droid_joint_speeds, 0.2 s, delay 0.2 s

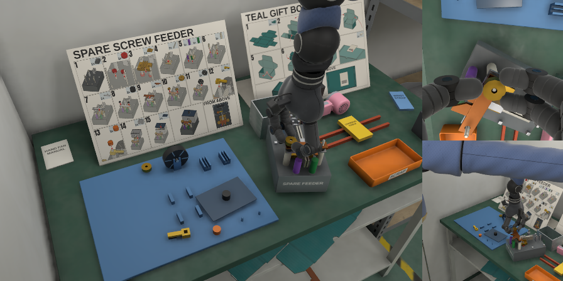R joints 79 61 -104 119 -70 -19 164, 588 -365 136, 5 -1 -100, 95 -31 5, 18, tips 0 -22 159, 15 16 160, -15 20 160. Torso joints 897. Base. Camera 268 198 734, 52 -51 -69, -69 -72 0

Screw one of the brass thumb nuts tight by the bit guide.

[0.03, -0.03, 0.02, -0.07, -0.08, 0.17, -0.02, 0.86, 0.000, 0.004, 0.005, 0.000, 0.008, 0.000, 0.000, 0.000, 0.000, 0.000, 0.000, 0.000, 0.00]
